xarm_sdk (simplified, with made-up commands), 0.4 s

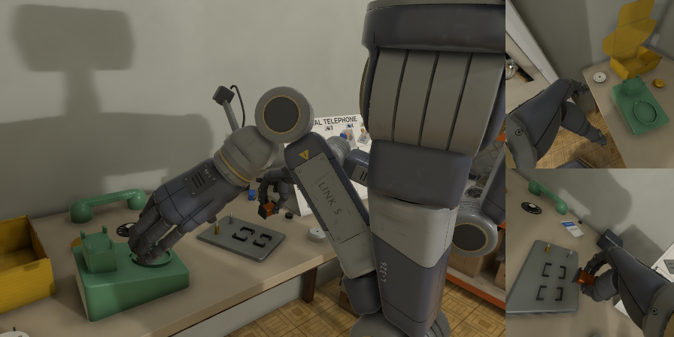R 574 -12 87, 18 12 -98, 98 11 19, 23, tips 15 28 124, 23 66 125, 6 65 125, -10 42 56, -22 42 51. L 355 336 224, 46 -5 -88, 0 -100 6, 96, tips 15 12 123, 21 -106 124, 4 -106 125, -13 -107 122, -28 -104 102. Base. Camera -78 503 489, 77 -54 -34, -55 -83 5
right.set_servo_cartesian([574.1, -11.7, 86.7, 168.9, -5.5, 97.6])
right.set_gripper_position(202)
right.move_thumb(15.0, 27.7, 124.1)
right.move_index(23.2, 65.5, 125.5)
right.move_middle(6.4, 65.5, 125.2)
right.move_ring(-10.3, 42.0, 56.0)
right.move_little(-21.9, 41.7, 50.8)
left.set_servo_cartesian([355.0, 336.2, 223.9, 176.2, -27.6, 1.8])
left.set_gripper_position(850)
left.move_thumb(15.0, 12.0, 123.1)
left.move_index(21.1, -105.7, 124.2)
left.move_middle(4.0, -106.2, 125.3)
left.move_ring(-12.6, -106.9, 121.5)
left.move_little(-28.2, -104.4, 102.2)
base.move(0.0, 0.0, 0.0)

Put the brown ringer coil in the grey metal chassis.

right.set_servo_cartesian([581.5, 43.5, 82.5, 170.6, -3.4, 113.1])
right.set_gripper_position(73)
right.move_thumb(16.9, 47.4, 118.1)
right.move_index(22.8, 55.5, 122.2)
right.move_middle(5.4, 55.5, 121.1)
right.move_ring(-10.5, 42.2, 55.9)
right.move_little(-21.2, 40.9, 51.4)
left.set_servo_cartesian([354.9, 336.1, 223.9, 176.2, -27.6, 1.9])
